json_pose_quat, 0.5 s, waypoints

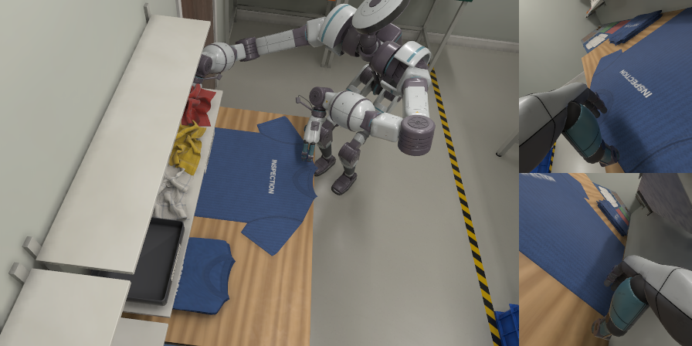R 856 -422 844, 17 -20 -96, 77 63 0, 80, tips 22 8 153, 30 108 154, 6 108 154. L 591 81 837, 1 0 -100, -79 -61 -1, 80, tips 21 -8 153, 30 -109 155, 6 -108 154. Base. Camera 1596 662 2194, -45 -38 -81, -71 70 7
{"right": {"position": [0.856, -0.422, 0.844], "rotation": [0.122, 0.425, 0.895, -0.056], "gripper": 0.080, "thumb": [0.022, 0.008, 0.153], "index": [0.030, 0.108, 0.154], "middle": [0.006, 0.108, 0.154]}, "left": {"position": [0.591, 0.081, 0.837], "rotation": [0.002, -0.897, 0.441, -0.005], "gripper": 0.080, "thumb": [0.021, -0.008, 0.153], "index": [0.030, -0.109, 0.155], "middle": [0.006, -0.108, 0.154]}, "base": [0.000, 0.000, 0.000]}

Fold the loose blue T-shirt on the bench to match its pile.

{"right": {"position": [0.919, -0.402, 0.818], "rotation": [0.129, 0.424, 0.896, -0.042], "thumb": [0.022, 0.009, 0.153]}, "left": {"position": [0.592, 0.080, 0.821], "gripper": 0.081, "thumb": [0.022, -0.008, 0.153], "index": [0.030, -0.108, 0.155], "middle": [0.006, -0.109, 0.154]}}
